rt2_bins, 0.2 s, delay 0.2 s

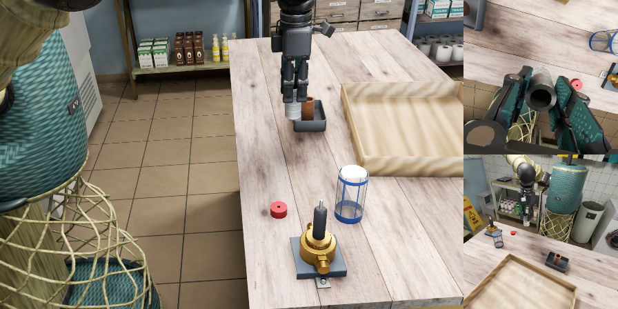R 731 -38 1093, 0 0 -100, 7 -100 0, 34. Camera 676 -893 1511, -9 82 -57, 100 7 -5

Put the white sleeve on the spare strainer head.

0 133 90 130 128 128 129 192
